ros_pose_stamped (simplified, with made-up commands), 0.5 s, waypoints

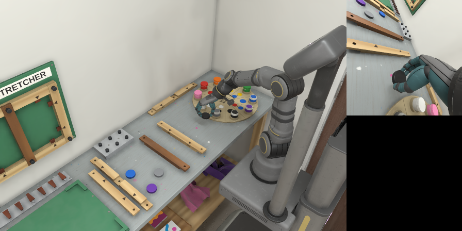R 413 -19 80, 1 0 -100, 76 65 1, 33, tips 13 14 105, 18 61 105, 3 60 105. Base. Camera -224 878 1019, 52 -55 -65, -74 -68 -1
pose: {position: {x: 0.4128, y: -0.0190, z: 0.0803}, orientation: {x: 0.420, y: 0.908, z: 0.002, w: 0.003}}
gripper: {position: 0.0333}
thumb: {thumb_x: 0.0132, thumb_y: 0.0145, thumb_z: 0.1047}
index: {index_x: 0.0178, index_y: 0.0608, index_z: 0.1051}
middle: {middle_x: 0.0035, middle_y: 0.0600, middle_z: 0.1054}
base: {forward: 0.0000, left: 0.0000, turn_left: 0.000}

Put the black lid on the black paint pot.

pose: {position: {x: 0.3602, y: -0.1413, z: 0.0783}, orientation: {x: 0.516, y: 0.856, z: -0.002, w: -0.002}}
gripper: {position: 0.0192}
thumb: {thumb_x: 0.0142, thumb_y: 0.0335, thumb_z: 0.1006}
index: {index_x: 0.0171, index_y: 0.0502, index_z: 0.1025}
middle: {middle_x: 0.0040, middle_y: 0.0532, middle_z: 0.1035}
base: {forward: -0.0006, left: -0.0010, turn_left: 0.000}
